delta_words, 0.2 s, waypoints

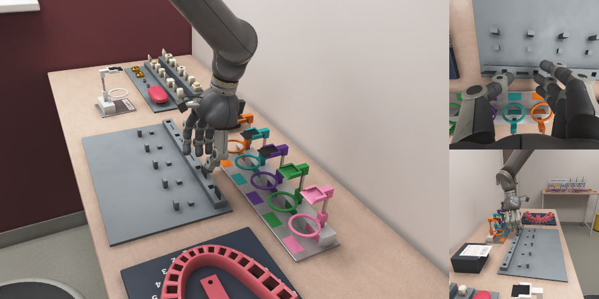R -25 517 739, -20 98 -5, -41 -4 91, 41, tips 0 -33 176, 30 39 178, 0 31 178, -30 39 178. Base. Camera 1463, 2 56 83, 100 -4 0

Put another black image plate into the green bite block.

R right 1 near 1 tipaway 0 close 1t500500500i500500500m500500499r500500500 B500500500
